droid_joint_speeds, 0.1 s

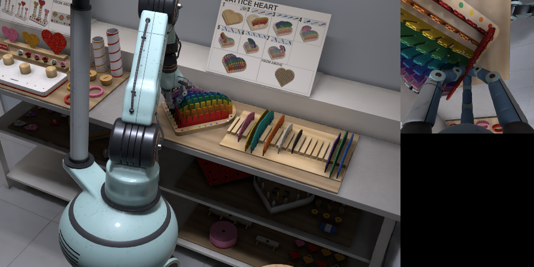R joints -46 28 107 -17 39 -101, 327 336 860, 6 -4 -100, -94 34 -7, 1, tips 0 -11 147, 6 4 146, -7 4 145. Torso joints 231. Base. Camera -546 -914 1906, 49 62 -61, 78 -62 0

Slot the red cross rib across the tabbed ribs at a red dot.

[0.00, 0.00, 0.00, 0.00, 0.00, 0.00, 1.00, 0.000, -0.055, 0.029, 0.049, 0.057, 0.041, -0.042, 0.039, 0.032, 0.000, 0.000, 0.000, 0.00]
